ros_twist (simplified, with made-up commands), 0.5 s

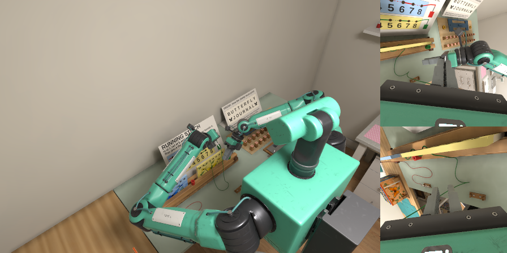R 516 -170 178, 0 62 -79, 0 -79 -62, 18. L 533 -92 360, 27 -71 -65, -34 -70 63, 3. Base. Camera -138 554 1279, 60 -45 -66, -63 -77 -5

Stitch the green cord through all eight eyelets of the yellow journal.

right_twist: {linear: {x: 0.000, y: 0.000, z: 0.000}, angular: {x: 0.00, y: 0.00, z: 0.00}}
right_gripper: {position: 0.018}
left_twist: {linear: {x: 0.020, y: 0.000, z: -0.234}, angular: {x: 0.16, y: 0.63, z: 0.11}}
left_gripper: {position: 0.000}
cmd_vel: {linear: {x: 0.000, y: 0.000}, angular: {z: 0.000}}
